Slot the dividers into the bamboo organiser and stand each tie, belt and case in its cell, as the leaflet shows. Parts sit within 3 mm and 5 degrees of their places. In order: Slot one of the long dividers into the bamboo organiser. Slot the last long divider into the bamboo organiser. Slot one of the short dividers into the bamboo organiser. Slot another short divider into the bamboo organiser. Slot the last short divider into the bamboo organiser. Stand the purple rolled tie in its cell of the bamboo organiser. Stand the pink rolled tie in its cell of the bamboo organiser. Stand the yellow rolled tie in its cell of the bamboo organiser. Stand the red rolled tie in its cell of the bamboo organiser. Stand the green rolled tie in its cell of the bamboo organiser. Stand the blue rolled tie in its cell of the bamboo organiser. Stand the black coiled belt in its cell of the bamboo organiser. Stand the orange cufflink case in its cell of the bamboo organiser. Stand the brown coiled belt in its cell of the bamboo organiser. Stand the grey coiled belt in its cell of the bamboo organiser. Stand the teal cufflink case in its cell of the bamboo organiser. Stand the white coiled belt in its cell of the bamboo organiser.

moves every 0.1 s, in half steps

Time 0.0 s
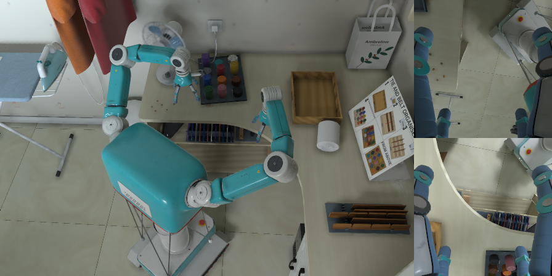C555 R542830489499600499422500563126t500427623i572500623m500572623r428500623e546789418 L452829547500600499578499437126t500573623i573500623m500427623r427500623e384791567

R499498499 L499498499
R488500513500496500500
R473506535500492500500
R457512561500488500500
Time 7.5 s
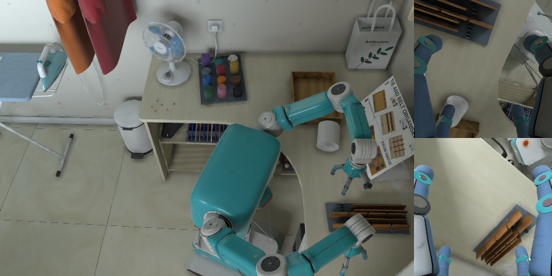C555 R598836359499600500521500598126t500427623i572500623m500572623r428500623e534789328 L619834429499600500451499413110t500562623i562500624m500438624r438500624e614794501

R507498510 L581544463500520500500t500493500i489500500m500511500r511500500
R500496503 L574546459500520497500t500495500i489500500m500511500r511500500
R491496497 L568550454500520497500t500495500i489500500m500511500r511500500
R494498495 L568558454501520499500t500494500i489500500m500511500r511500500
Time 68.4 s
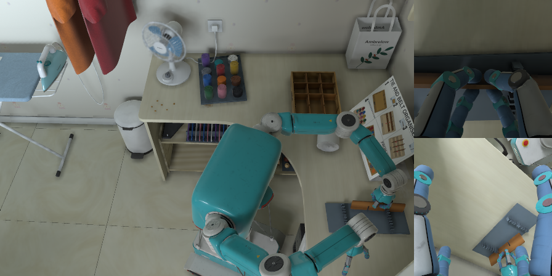C555 R599837360499600500521500598126t500427623i572500623m500572623r428500623e536789328 L664897435500600500575500567013t500511623i510500624m500484623r485500624e625833496

Lt500495500i494500499
Lt500495500i493500499
Lt500495500i499500499
Lt500495497i491500495m500508497r509500496
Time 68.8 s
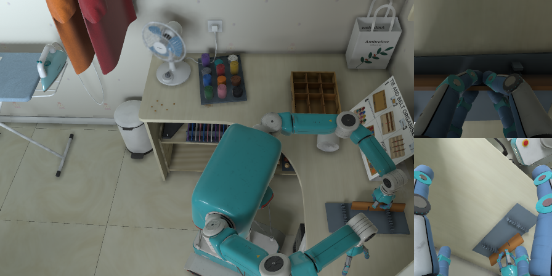C555 R599837360499600500521500598126t500427623i572500623m500572623r428500623e536789328 L664897435500600500575500567011t500507624i508500624m500483623r483500624e625833496

Lt500486490i478500484m500522488r523500487
Lt500479483i468500472m500531478r533500476
L499498501t500478482i466500469m500530477r534500473
L500486503i467500470m500527479r532500474
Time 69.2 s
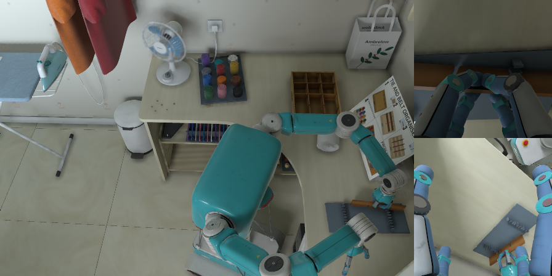C555 R599837360499600500521500598126t500427623i572500623m500572623r428500623e536789328 L664897435500600500575500566003t500505622i506500623m500488621r487500622e625833496

L499464501t500480484i467500471r532500475
L500446500
L499438501
L497428506t500485489i473501479m500521486r524501483
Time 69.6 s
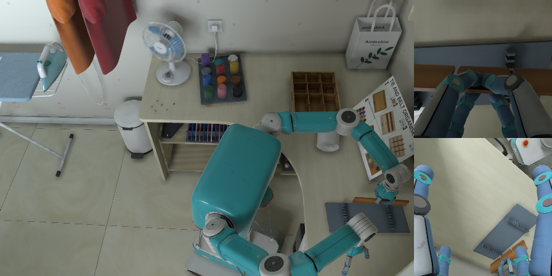C555 R599837360499600500521500598126t500427623i572500623m500572623r428500623e536789328 L664886435500600500575500567004t500505622i506500623m500488621r488500622e625828496

L496414510t500486490i475501481m500519488r522501485
L490406526i475501481r522501485
L483406547i475501481r522501485
L476420570i474501480m501519488r522501485
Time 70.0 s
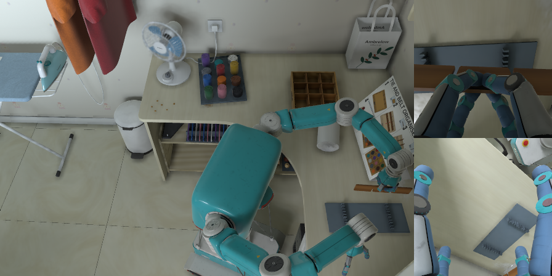C555 R599837360499600500521500598126t500427623i572500623m500572623r428500623e536789328 L662867443500600500575500566004t500506622i506500623m500488621r488500622e624819502

L471440587i474501480m501519488r522501485
L467460597i474501480m501519488r522502485
L465476602t500486491i474502481m501518489r522502486e468482602
L465490605i474502481m501518489r522502486e461486600
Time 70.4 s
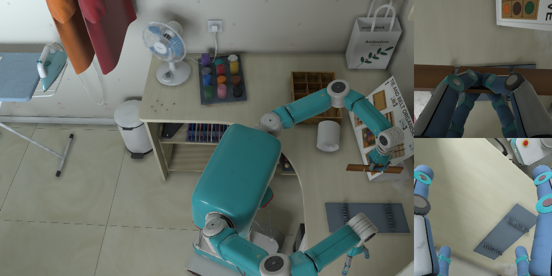C555 R599837360499600500521500598126t500427623i572500623m500572623r428500623e536789328 L655860463500600500575500567004t500506622i506500623m500488621r487500622e618813523

L464498606i474502480m501518488r522502485
L464502606i474502480m501518488r522502485
L464504606i474502480m501518488r522502485
L463504605i474502480m502518488r522502485
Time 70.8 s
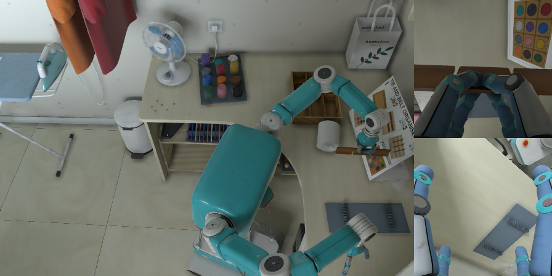C555 R599837360499600500521500598126t500427623i572500623m500572623r428500623e536789328 L647861486500600500575500567004t500506622i506500623m500488621r488500622e607812544

L463502605i474502480m502518488r522503485
L464502606i474503480m502518489r522503485
L465504605t501486491i474503480m502518489r522503485
L465504605t501486491i474503480m502518489r522503485
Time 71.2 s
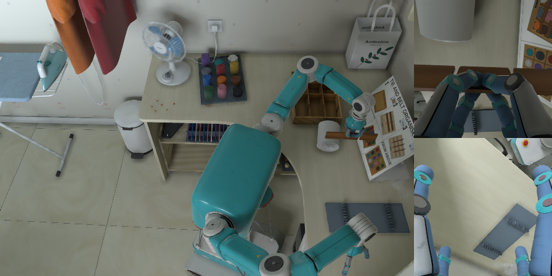C555 R599837360499600500521500598126t500427623i572500623m500572623r428500623e536789328 L640863509500600500575500567004t500506622i506500623m500488621r488500622e591812559

L464502606t501486491i474503480m502518489r522503485
L464502606i474503479m502518488r522503485
L465502605i473503479m502518488r522503485
L465504605i473503479m502518488r522503485
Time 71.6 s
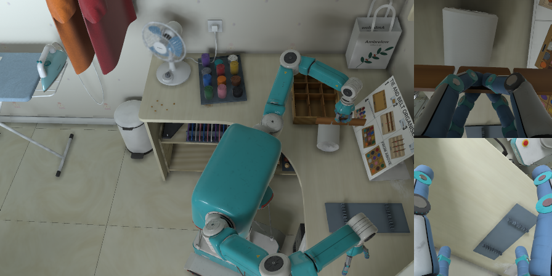C555 R599837360499600500521500598126t500427623i572500623m500572623r428500623e536789328 L632864531501600500575500566004t500506622i506500623m500488621r488500622e572810569

L464504606t501486490i474503480m502518489r522504485e422502523
L464502606501498501500t501486490i474503480m502518489r522504485e427506520
L465502605t501486490i474503479m502518489r522504485
L465504605t501486491i473503479m502518489r522504485
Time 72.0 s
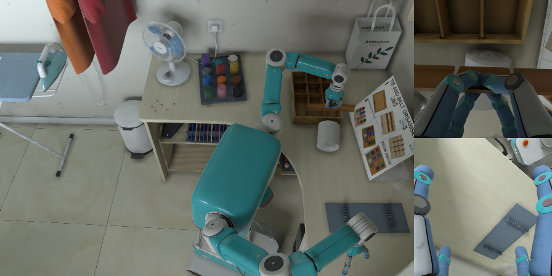C555 R599836360499600500521500598126t500427623i572500623m500572623r428500623e536789328 L625865554500600500574500567004t500506622i506500623m500488621r488500622e556811573

L465508605t501486491i473504479m503518489r522504485
L468520599i474504479m503517489r522504485
L471538587t501486490i474504479m503517489r522504485e465508503
L477548566t501486490i473504479m503517489r522504485
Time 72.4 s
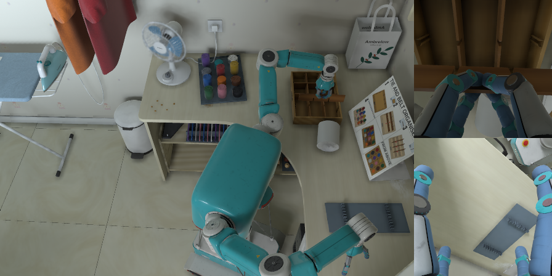C555 R599837360499600500521500598126t500427623i572500623m500572623r428500623e536789328 L618872574500600500574500567004t500506622i506500623m500488621r488500622e546811574

L489548536t501486491i473504479m503517490r522504486
L495534514500500500500t501486491i473504479m503517490r522504486
Lt501486491i473504479m503517490r522504486
Lt501485490i473504478m503517489r522504485
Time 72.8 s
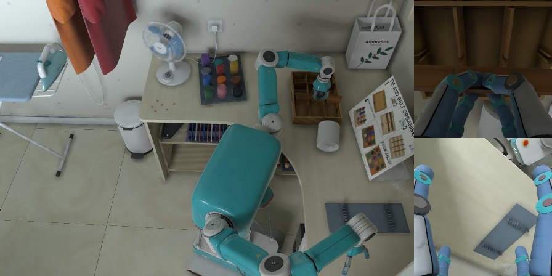C555 R599836360499600500521500598126t500427623i572500623m500572623r428500623e536789328 L617878577500600500574500567004t500506622i506500623m500488621r488500622e545812574

Lt501485490i473504478m503517490r522504485
Lt501485490i473504478m503517490r522505485
Lt501485490i473504478m503517490r522505485
Lt501485490i473504478m503516490r522505485
L499498499t501485490i473504478m503516490r522505485
Lt501485490i472504477m503516490r522505485
L500498500t501485490i472504477m503516490r522505485
Lt501485491i473504478m503516491r521505486
Lt501485490i473505478m503516490r521505485
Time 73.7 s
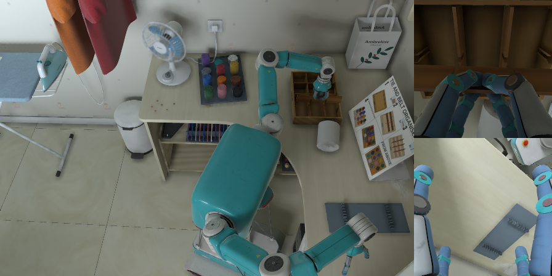C555 R599836360499600500521500598126t500427623i572500623m500572623r428500623e536789328 L617878577500600500574500567004t500506622i506500623m500488621r487500622e546811574

L499500501t501485490i472505478m504516491r521505486
L497514503500498500500t501485490i472505477m504516491r521505486
L496528504500496500500t501485490i472505477m504516491r521505486
L496530502t501485490i472505477m504516491r521505486
